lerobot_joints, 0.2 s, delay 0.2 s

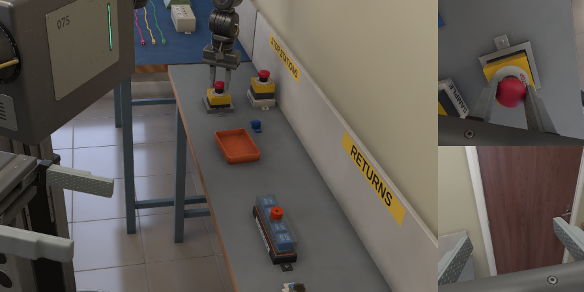R joints -5 62 57 137 -61 -9 -88, 460 -459 1358, 96 26 -7, 27 -95 17, 110. L joints 73 109 -110 115 -55 -9 -173, 166 617 939, 0 0 -100, -100 -9 0, 35. Torso joints 857. Camera 728 -783 1724, -30 77 -56, 91 40 6
{"right_j1.pos": -5.2, "right_j2.pos": 62.1, "right_j3.pos": 56.8, "right_j4.pos": 137.3, "right_j5.pos": -61.3, "right_j6.pos": -9.2, "right_j7.pos": -88.0, "right_grip.pos": 100, "left_j1.pos": 73.1, "left_j2.pos": 109.0, "left_j3.pos": -109.7, "left_j4.pos": 114.9, "left_j5.pos": -54.9, "left_j6.pos": -9.0, "left_j7.pos": -172.6, "left_grip.pos": 32, "t1.pos": 857.2}

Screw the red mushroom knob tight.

{"right_j1.pos": -5.0, "right_j2.pos": 62.9, "right_j3.pos": 57.0, "right_j4.pos": 137.2, "right_j5.pos": -61.4, "right_j6.pos": -9.1, "right_j7.pos": -87.2, "right_grip.pos": 100, "left_j1.pos": 75.4, "left_j2.pos": 109.7, "left_j3.pos": -109.8, "left_j4.pos": 115.3, "left_j5.pos": -57.1, "left_j6.pos": -9.1, "left_j7.pos": -148.5, "left_grip.pos": 43, "t1.pos": 852.6}
